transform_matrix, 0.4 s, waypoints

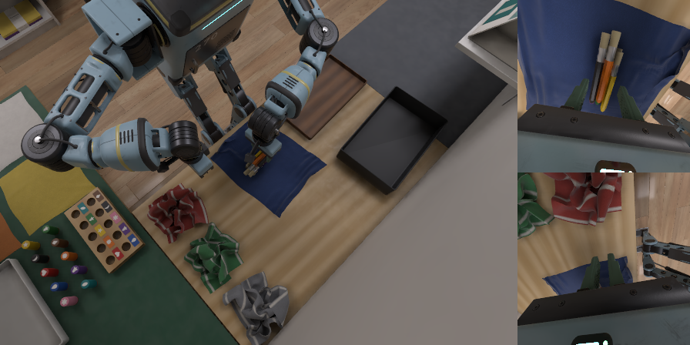R 371 -331 132, 1 -1 -100, -100 0 -1, 16. L 445 -134 60, -1 -1 -100, -100 -5 1, 53. Base. Camera 721 -421 1004, -23 23 -94, 70 71 0
right matrix: -0.001 -1.000 0.010 0.371 -1.000 0.001 -0.009 -0.331 0.009 -0.010 -1.000 0.132; gripper: 0.016
left matrix: 0.052 -0.999 -0.014 0.445 -0.999 -0.052 -0.011 -0.134 0.010 0.015 -1.000 0.060; gripper: 0.053
base: 0.000 0.000 0.000

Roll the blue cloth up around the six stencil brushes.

right matrix: -0.001 -1.000 0.010 0.371 -1.000 0.001 -0.009 -0.330 0.009 -0.010 -1.000 0.131; gripper: 0.032
left matrix: 0.053 -0.999 -0.014 0.445 -0.999 -0.053 -0.010 -0.133 0.010 0.015 -1.000 0.064; gripper: 0.032
